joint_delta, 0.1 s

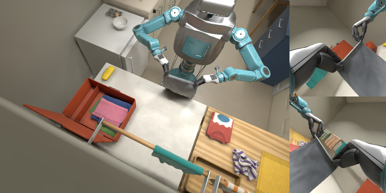R joints 58 50 -40 118 66 -38 9, 534 -105 346, 44 50 -75, 50 56 67, 0, tips 16 40 125, 22 49 125, 4 48 125. L joints 67 55 -53 119 62 -31 19, 533 101 346, 45 -50 -74, -50 55 -67, 0, tips 17 -37 125, 22 -51 126, 5 -50 125. Torso joints 317. Base. Camera 1135 9 1278, -38 -17 -91, -44 90 2

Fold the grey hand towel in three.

R504471485448487514474500t503532484i496479490m501492496 L502473484443506521464500t503466484i496522489m500509495 B500500500
